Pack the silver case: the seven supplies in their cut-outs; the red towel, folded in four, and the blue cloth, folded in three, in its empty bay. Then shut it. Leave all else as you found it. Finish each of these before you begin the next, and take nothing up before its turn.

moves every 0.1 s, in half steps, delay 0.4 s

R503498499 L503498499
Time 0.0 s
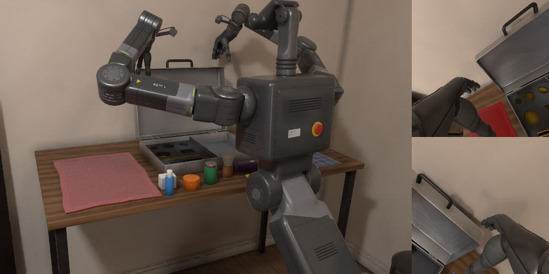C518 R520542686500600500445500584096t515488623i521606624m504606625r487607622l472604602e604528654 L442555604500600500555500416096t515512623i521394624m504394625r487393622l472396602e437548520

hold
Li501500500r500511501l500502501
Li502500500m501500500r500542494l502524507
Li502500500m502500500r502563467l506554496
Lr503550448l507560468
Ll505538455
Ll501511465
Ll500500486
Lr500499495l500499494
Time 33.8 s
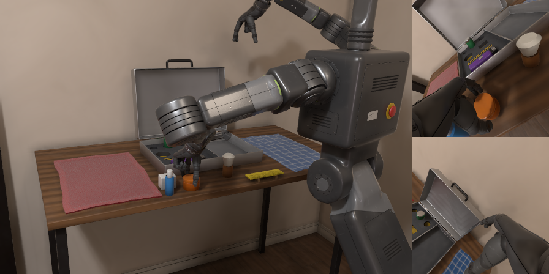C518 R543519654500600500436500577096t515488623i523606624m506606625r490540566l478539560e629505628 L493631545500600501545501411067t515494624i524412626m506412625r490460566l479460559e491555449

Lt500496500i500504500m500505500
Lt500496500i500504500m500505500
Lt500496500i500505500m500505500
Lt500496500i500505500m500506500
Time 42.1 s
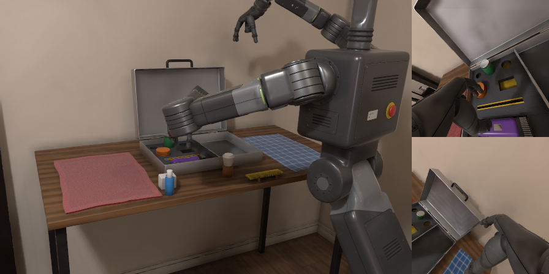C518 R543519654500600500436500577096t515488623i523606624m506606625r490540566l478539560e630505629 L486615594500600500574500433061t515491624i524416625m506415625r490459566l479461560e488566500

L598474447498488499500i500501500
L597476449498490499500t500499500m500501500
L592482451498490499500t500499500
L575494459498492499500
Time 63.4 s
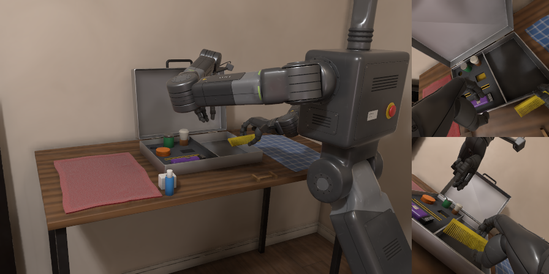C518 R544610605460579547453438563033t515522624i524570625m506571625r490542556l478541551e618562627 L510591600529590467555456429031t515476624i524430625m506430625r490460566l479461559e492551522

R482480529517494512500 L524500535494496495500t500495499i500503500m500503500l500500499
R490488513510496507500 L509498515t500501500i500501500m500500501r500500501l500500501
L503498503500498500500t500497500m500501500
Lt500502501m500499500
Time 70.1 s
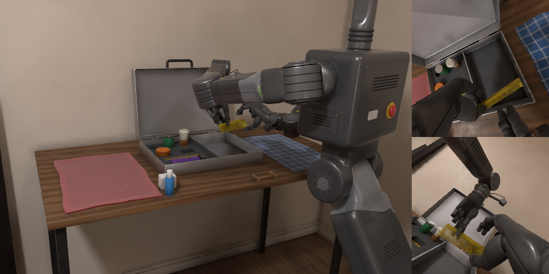C518 R544596613445559559460419543052t515513625i524581626m506580625r490540566l479539560e629562631 L524601613540581458555442440001t515461625i524445625m506444625r490458556l478458551e506554540

R575490553474494471500e621422514 L401526482518516499500
R577490554472494470500e624420501 L395528479520516500500
R575490553472494470500 L397530480520516500500
R575490553472494470500 L397528480519516502500
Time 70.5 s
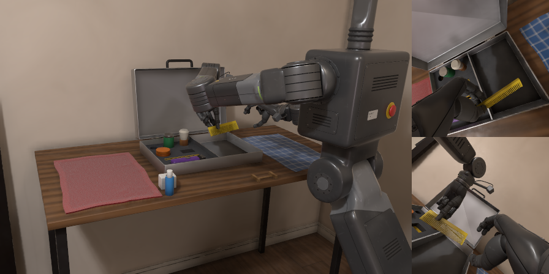C518 R556595621453574548447433552052t515513625i524581626m506580625r490540566l479539560e648553636 L511605611537585462550447431001t515461625i524445625m506444625r490458556l478458551e501557534

R576490556472494470500 L397528480519516502500
R574490555472494470500 L403526481519514502500
R574492555472494470500 L413526485517512501500
R572494554474494471500 L441526489511508500500
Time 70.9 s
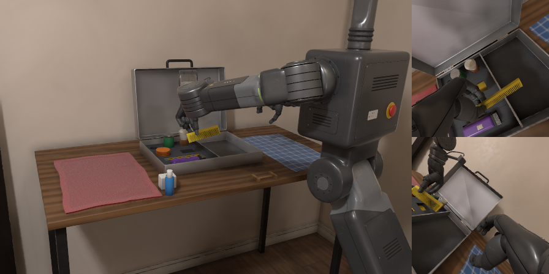C518 R572594632470590531433457560052t515513625i524581626m506580625r490540566l479539560e672539634 L489611608533589469541457420001t515461625i524445625m506444625r490458556l478458551e496559525

R569494551475494473500e543478473 L470524493506506501500
R555492538479496479500 L491516496
R539494526485496485500
R518498508 L501498498
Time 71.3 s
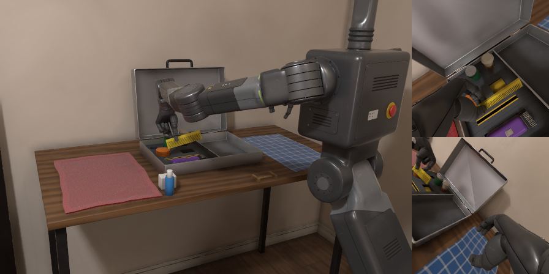C518 R587594643488599512424484563052t515513625i524581626m506580625r490540566l479539560e689532627 L472617605531592476534466413001t515461625i524445625m506444625r490458556l478458551e495561524

R506498501497500497500
hold
hold
L501498498502500501500
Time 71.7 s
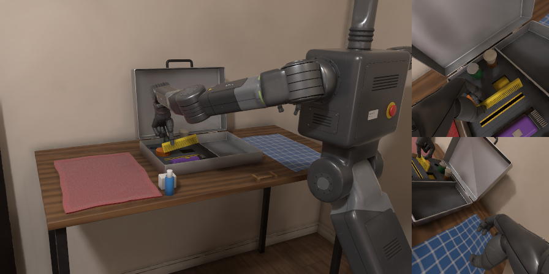C518 R596593649499600500422499562052t515513625i524581626m506580625r490540566l479539560e693530624 L471620605530592477533467412001t515461625i524445625m506444625r490458556l478458551e496562524

L501498494507498503500e486504476
L503500488513496506500e477512453
R499496497 L506500483516494507500
L506502481518494508500
L506500483518494508500
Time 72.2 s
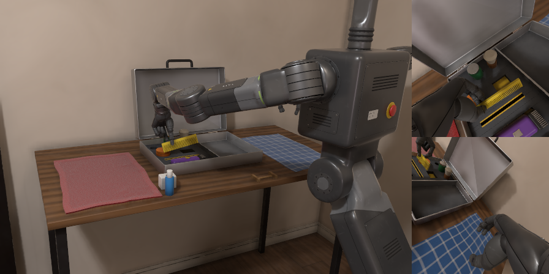C518 R596593649499600500422500562052t515513625i524581626m506580625r490540566l479539560e693530624 L471620606530593478533468411001t515461625i524445625m506444625r490458556l478458551e495562522

L507502484518496508500
L507502484518496508500
L507502484518494508500
L507502485517494510500
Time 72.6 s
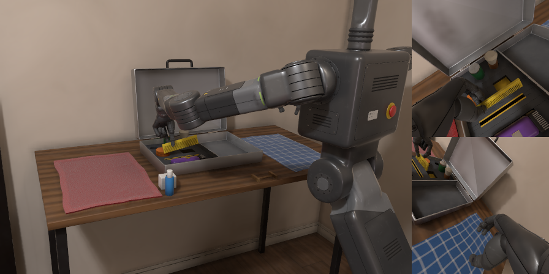C518 R596593649499600500422500562052t515513625i524581626m506580625r490540566l479539560e693531624 L472620603525596489538480410001t515461625i524445625m506444625r490458556l478458551e490566510

L507502485517494510500
L507502484518496508500
L506502483518496508500
L507502484518494508500
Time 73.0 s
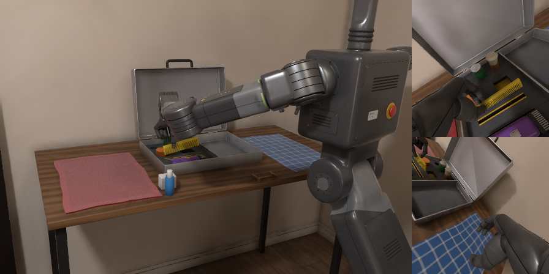C518 R596593649499600500422500562052t515513625i524581626m506580625r490540566l479539560e693531624 L473621601519598502542494410001t515461625i524445625m506444625r490458556l478458551e489569499

L507502485518494508500
L506506487515496507500
L505508489513498506500
L504508491511498505500
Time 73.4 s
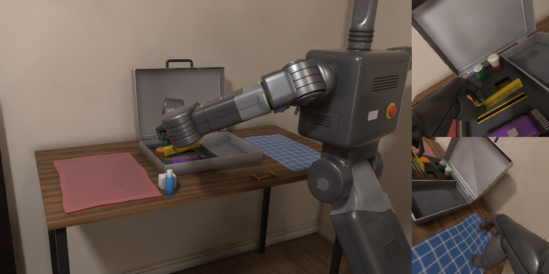C518 R596593649499600500422500562052t515513625i524581626m506580625r490540566l479539560e693531624 L474622599512598515545508411001t515461625i524445625m506444625r490458556l478458551e489572491

L505508489
L505506489
L502504490498500499500
L503504493496500500500
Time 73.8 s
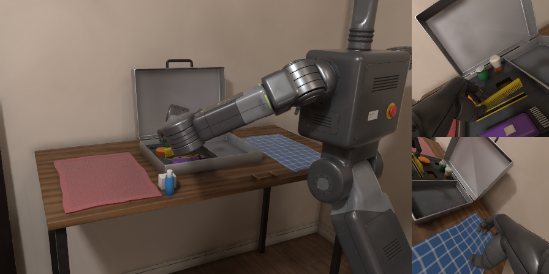C518 R596593649499600500422500562052t515513625i524581626m506580625r490540566l479539560e693531624 L475623597507597525547519414001t515461625i524445625m506444625r490458556l478458551e490575485

L502504496490502502500
L501502503486502502500
L498502505484502502500
L499504508483502503500
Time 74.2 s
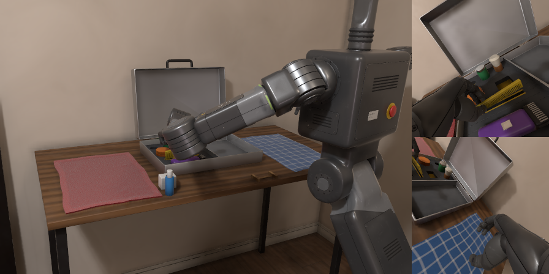C518 R596593649499600500422500562052t515513625i524581626m506580625r490540566l479539560e693531624 L475625595506596526547520414001t515461625i524445625m506444625r490458556l478458551e491576483

L499504508483502503500e496486533
L499504506483500503500
L500504504488500503500
L501508503489500504500
